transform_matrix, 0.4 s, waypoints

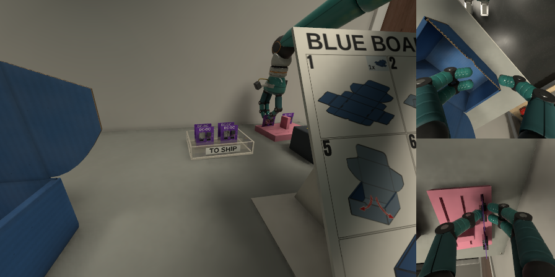R 371 -713 917, 11 -8 -99, 82 -55 14, 8, tips 0 -14 144, 12 11 146, -12 11 147. L 411 138 996, 0 0 -100, -2 100 0, 40, tips 0 29 130, 12 -28 130, -12 -28 130. Base. Head -51 22. Camera 166 -72 1070, 58 -73 -37, -78 -62 0
right matrix: 0.560 0.821 0.109 0.371 0.828 -0.554 -0.084 -0.713 -0.008 0.137 -0.991 0.917; gripper: 0.008; thumb: 0.000 -0.014 0.144; index: 0.012 0.011 0.146; middle: -0.012 0.011 0.147
left matrix: -1.000 -0.018 0.000 0.411 -0.018 1.000 0.001 0.138 0.000 0.001 -1.000 0.996; gripper: 0.040; thumb: 0.000 0.029 0.130; index: 0.012 -0.028 0.130; middle: -0.012 -0.028 0.130
base: 0.000 0.000 0.000
head: -0.899 0.383

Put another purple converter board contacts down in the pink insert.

right matrix: 0.567 0.817 0.104 0.371 0.824 -0.562 -0.078 -0.695 -0.005 0.130 -0.992 0.956; gripper: 0.012; thumb: 0.000 -0.015 0.144; index: 0.012 0.014 0.146; middle: -0.012 0.014 0.147
left matrix: -1.000 -0.018 0.001 0.411 -0.018 1.000 0.001 0.138 -0.001 0.001 -1.000 0.996; index: 0.012 -0.029 0.130
